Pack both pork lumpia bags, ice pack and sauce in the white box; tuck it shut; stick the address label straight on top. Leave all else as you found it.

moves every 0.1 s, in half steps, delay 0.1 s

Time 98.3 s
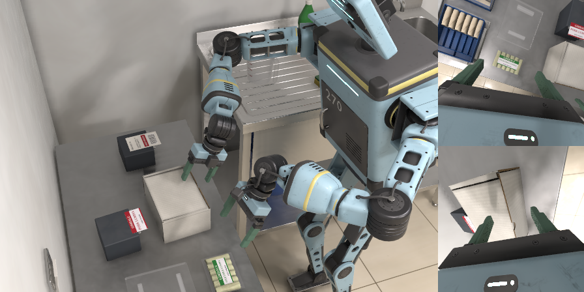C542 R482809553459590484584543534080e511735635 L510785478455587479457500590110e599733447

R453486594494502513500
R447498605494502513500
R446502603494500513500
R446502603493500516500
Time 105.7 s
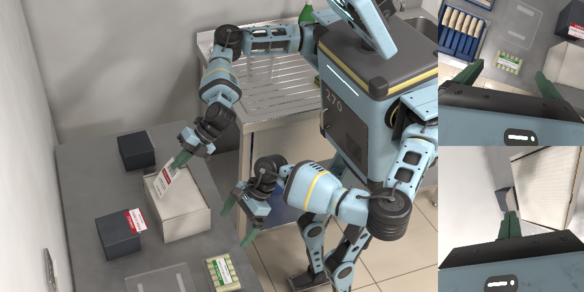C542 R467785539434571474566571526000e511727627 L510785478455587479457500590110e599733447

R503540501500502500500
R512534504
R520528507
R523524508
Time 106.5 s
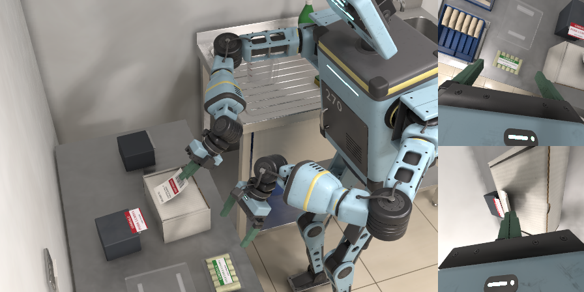C542 R473799541434571474566571526000e511735628 L510785478455587479457500590110e599733447

R510532504
R507530502
R505526502500500500513
R503514501
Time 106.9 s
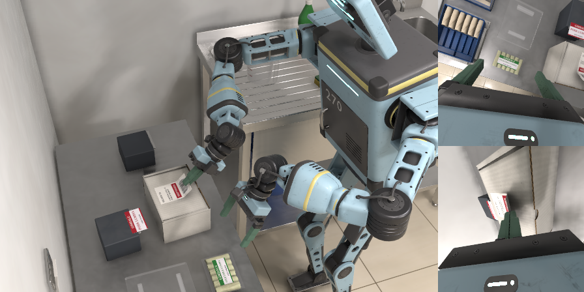C542 R475806542434571475566571526000e511739628 L510785479455587479457500590110e599733447

hold
hold
hold
hold
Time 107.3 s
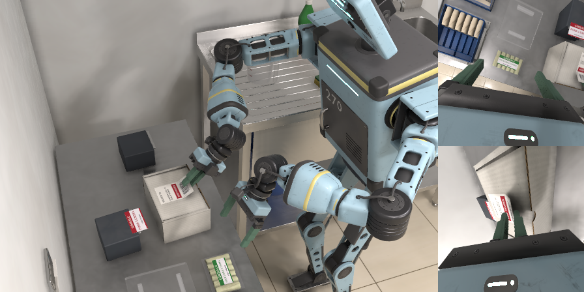C542 R475807542434571475566571526013e512740628 L510785478455587479457500590110e599733447

R516496507
R531492513e499490513
R536490516497500499500e498488516
R533488513
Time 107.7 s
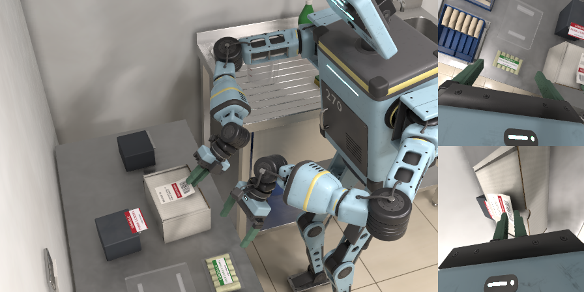C542 R479805544434571474566571526013e511739629 L510785478455587479457500590110e599733447

R518482508
R497468499502500499500
R471470488502500495500
R448478478503498492500
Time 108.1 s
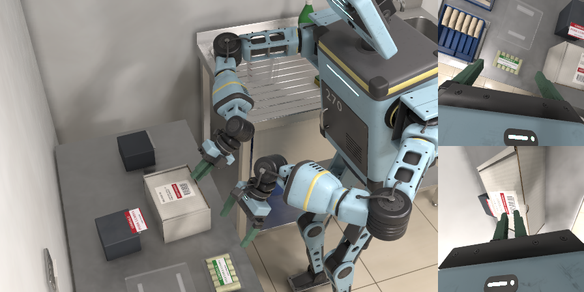C542 R480800544435572474567570526013e511735631 L510785479455587479457500590110e599733447

R431492472504498490500
R423504468506500487500
R423510468505500485500
R428510470506500487500
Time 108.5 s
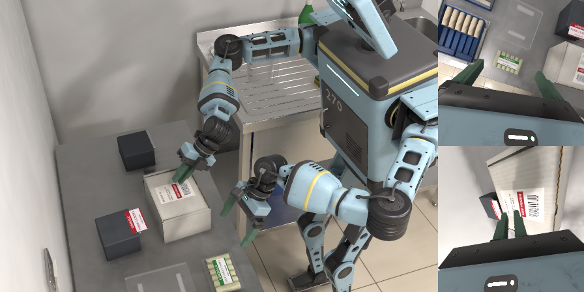C542 R464800538443578477573562528013e512735622 L510785478455587479457500590110e599733447

R444514477504500490500
R461516483
R479524491501500497500
R493530498
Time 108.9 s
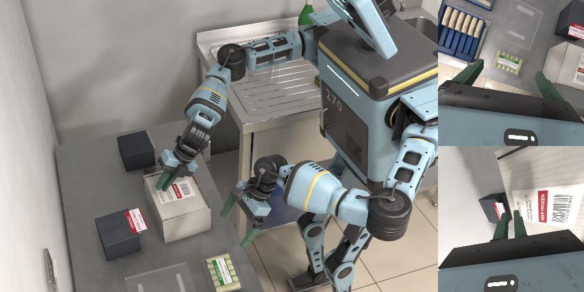C542 R455803534447582479577557530013e514738613 L510785478455587479457500590110e599733447

R500530500
R500526500
R500516500
hold
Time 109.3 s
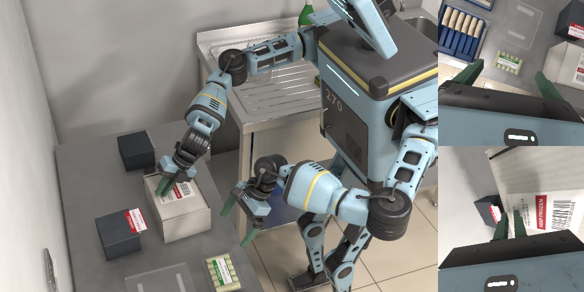C542 R455808534447582479576557530012e515741612 L510785479455587479457500590110e599733447

hold
hold
R500496500
R505486502
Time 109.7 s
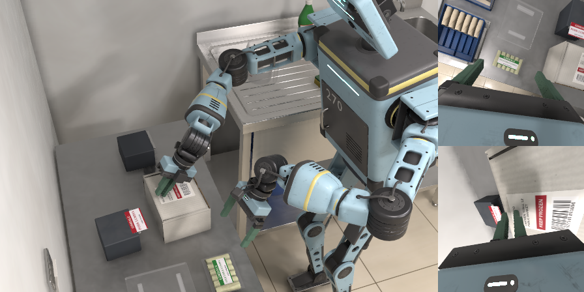C542 R455808534447582479576557530012e515741612 L510785479455587479457500590110e599734447

R523482510
R539484517
R539500517
R528512510
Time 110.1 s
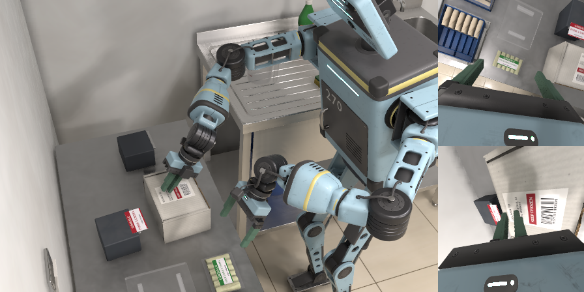C542 R461805536447582479576557530013e513738617 L510785479455587479457500590110e599733447

R515520505
R505520502
R503514501
R502506499
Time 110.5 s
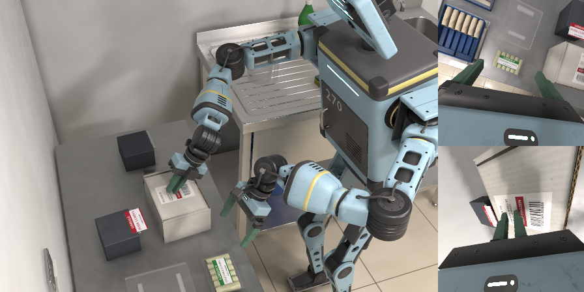C542 R463808537447582479576558530012e513739619 L510785478455587479457500590110e599733447

R503496501e498488501
R508484503
R523480510
R539486517
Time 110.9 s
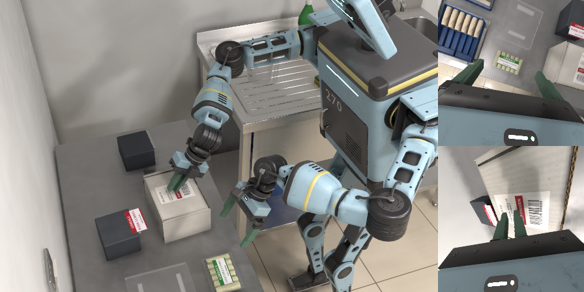C542 R465806538447582479576557530013e512737620 L510785478455587479457500590110e599734447

R539502517
R528512510
R513520506
R504522500
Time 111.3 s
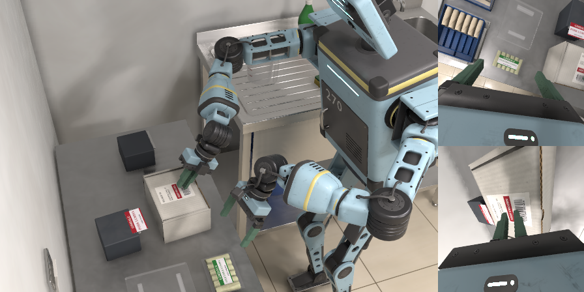C542 R472807541447582479576557530013e512736624 L510785479455587479457500590110e599733447

R502514499
hold
hold
R504492500
R508474503500498500540
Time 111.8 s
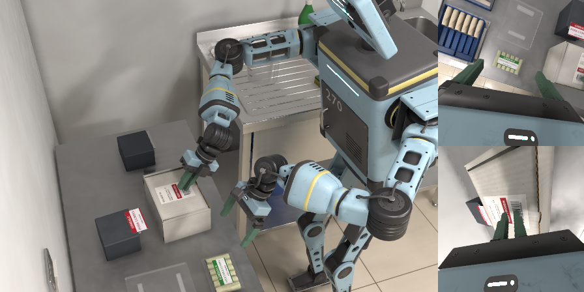C542 R472808541447582479576558530012e512738624 L510785479455587479457500590110e599733447

R510450509500496500540
R514436520500494500540
R516432541500484500540
R520438561500474500540
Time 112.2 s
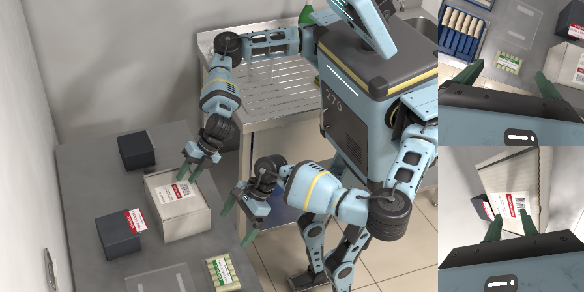C542 R475797544447582476575558533053e510730633 L510785478455587479457500590110e599733447

R520442578500466500540
R522448584500464500536e516460616
R521454575500466500500
R519462564502470499500
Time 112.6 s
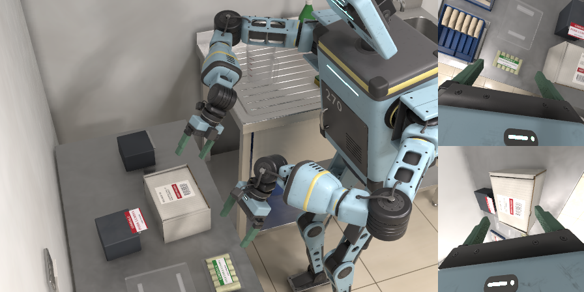C542 R480785561454581464564558550109e513722657 L510784479455587479457500590110e599733447

R513474549501478497500
R506480532500486500500
R504490516
R501498504500498500500
